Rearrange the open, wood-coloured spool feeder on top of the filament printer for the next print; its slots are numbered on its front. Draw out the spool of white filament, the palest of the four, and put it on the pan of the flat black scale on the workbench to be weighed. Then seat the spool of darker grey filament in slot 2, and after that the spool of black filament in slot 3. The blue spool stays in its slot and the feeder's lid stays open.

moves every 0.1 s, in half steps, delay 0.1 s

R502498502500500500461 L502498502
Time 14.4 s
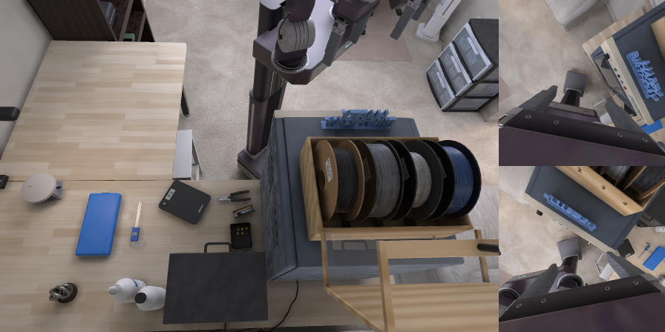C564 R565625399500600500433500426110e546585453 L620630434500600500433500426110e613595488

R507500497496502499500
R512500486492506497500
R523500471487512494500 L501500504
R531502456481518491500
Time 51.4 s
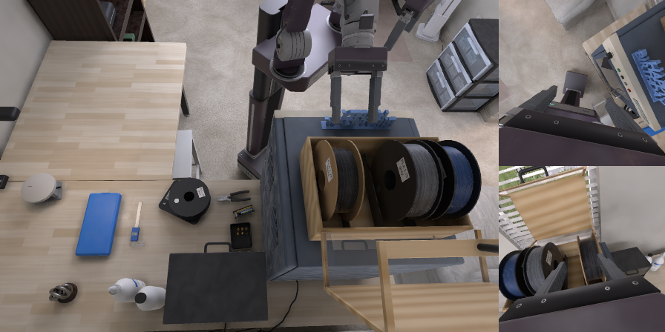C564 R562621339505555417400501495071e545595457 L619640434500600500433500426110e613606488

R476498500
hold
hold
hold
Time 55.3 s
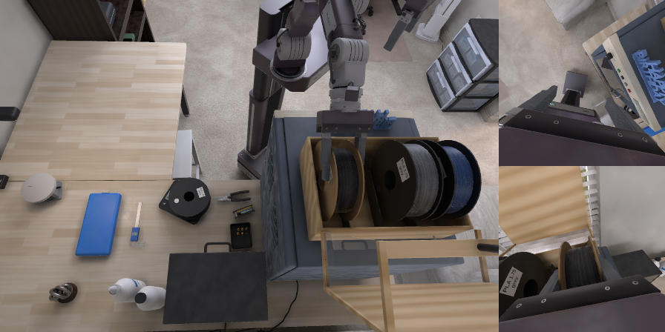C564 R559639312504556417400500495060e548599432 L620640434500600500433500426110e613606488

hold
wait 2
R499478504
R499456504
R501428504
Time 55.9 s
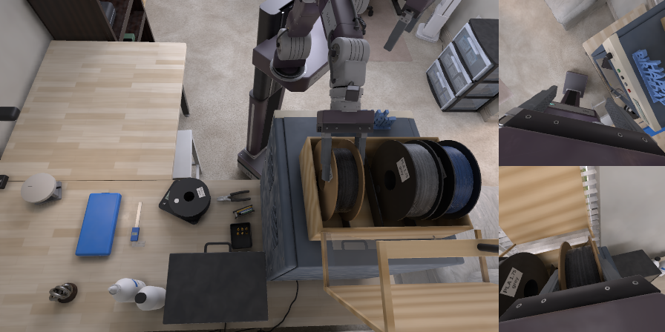C564 R559637312504557418400500495060e548599432 L620640434500600500433500426110e613606488

R507414509
R525416510
R549432510
R572460507
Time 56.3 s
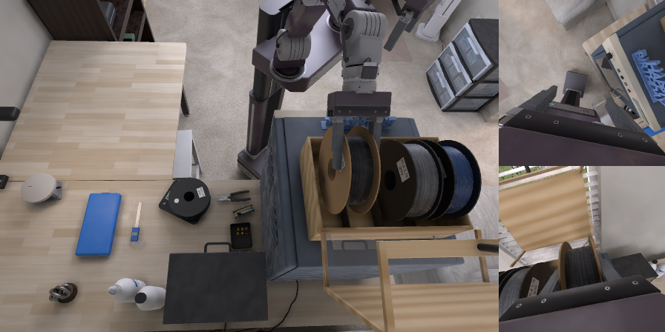C564 R562623313503557418400500496060e549600430 L620640434500600500433500426110e613605488

R586486505
R578514506
R560536507
R531554509
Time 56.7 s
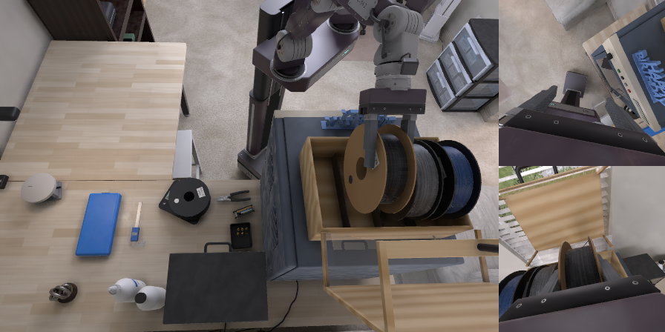C564 R578623313503556417400500496060e555601428 L620640434500600500433500426110e613605488

R508558511
R496550512
R494538509
R499530508
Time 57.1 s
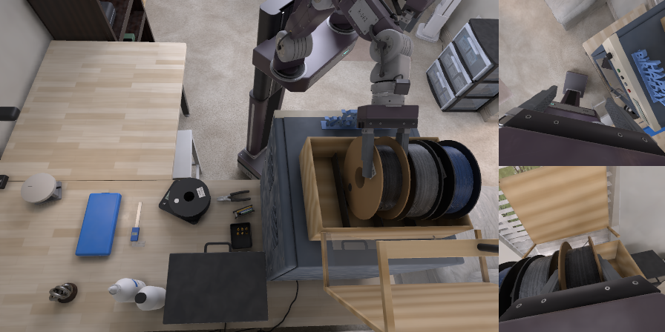C564 R581635313504555417400500495060e555601430 L620640434500600500433500426110e613605488

R501522508
R503510507
hold
hold
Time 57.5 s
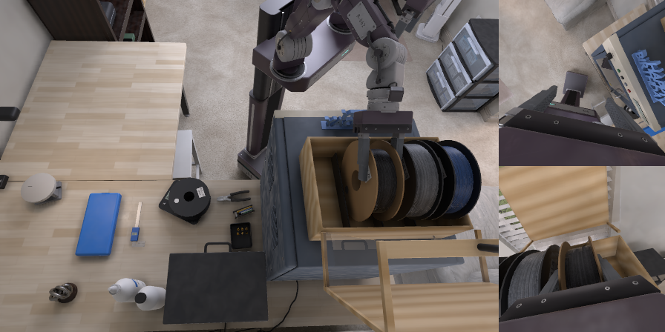C564 R581639313504556417400500495060e555600430 L620640434500600500433500426110e613605488

R499500506
hold
R499502506502500500511
hold
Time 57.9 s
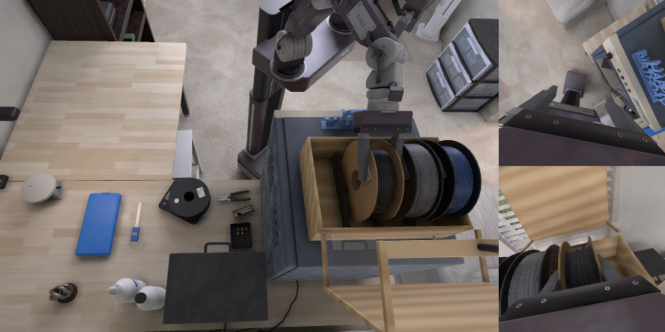C564 R581639313504556417400500495060e555601429 L620640434500600500433500426110e613605488

hold
hold
hold
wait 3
R499496504
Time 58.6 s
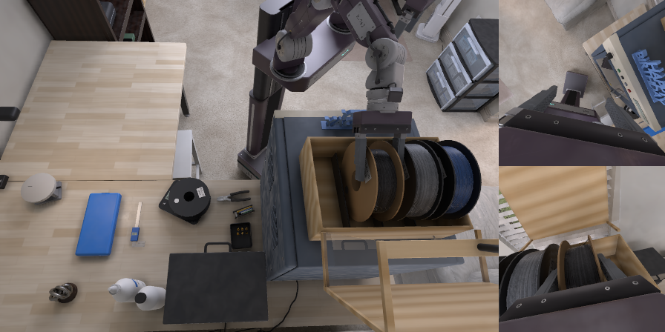C564 R581639313504556417400500495071e555601429 L620640434500600500433500426110e613606488

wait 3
R498488516
R497478530
R499466546
R499458559
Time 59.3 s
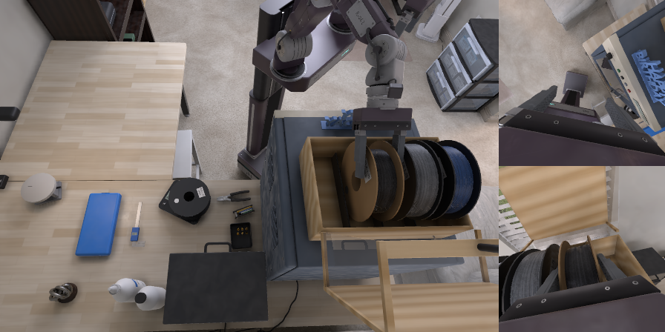C564 R580637315504556417400500495071e555600432 L620640434500600500433500426110e613606488

R498452566
R497452572
R496450576
R498448579
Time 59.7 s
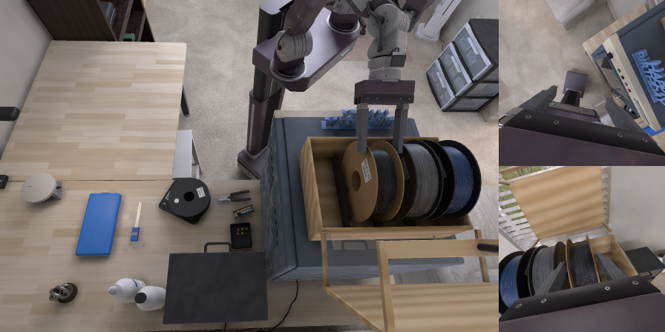C564 R580628328504556417400500495071e551596442 L620640434500600500433500426110e613606488

R496450574
R498458564
R500470549
R501478533
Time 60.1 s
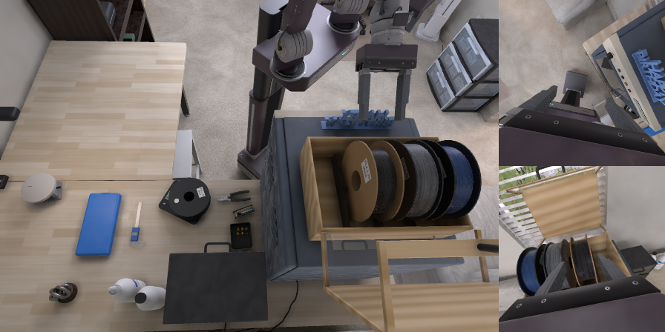C564 R579619342504556417400500495071e546595453 L620640434500600500433500426110e613606488

R501488516
hold
hold
hold
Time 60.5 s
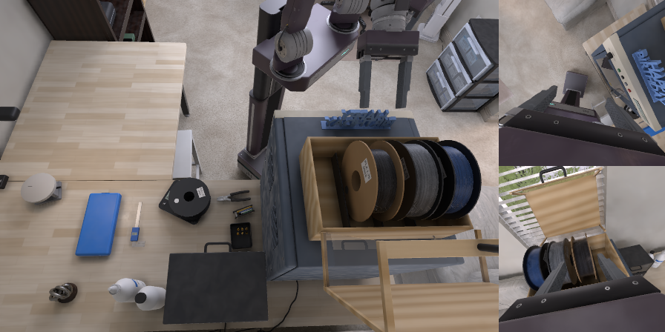C564 R579616346504556417400500495071e545595456 L620640434500600500433500426110e613606488

R499498504
hold
hold
hold
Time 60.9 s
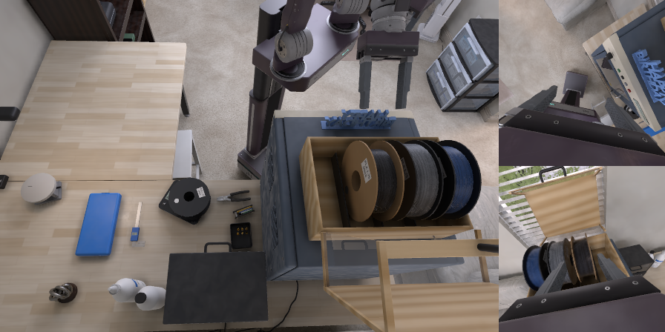C564 R579616346504556417400500495071e545595456 L620640434500600500433500426110e613606488

hold
hold
hold
hold
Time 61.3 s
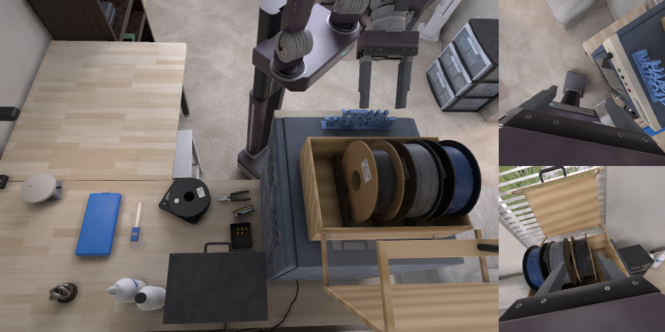C564 R579616346504556417400500495071e545595456 L620640434500600500433500426110e613606488

hold
hold
hold
hold
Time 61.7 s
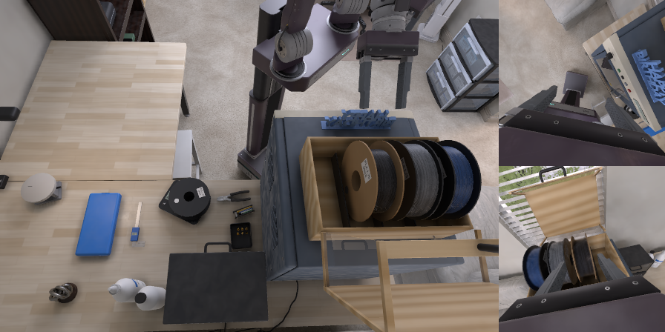C564 R579616346504556417400500495071e545595456 L620640434500600500433500426110e613606488

done
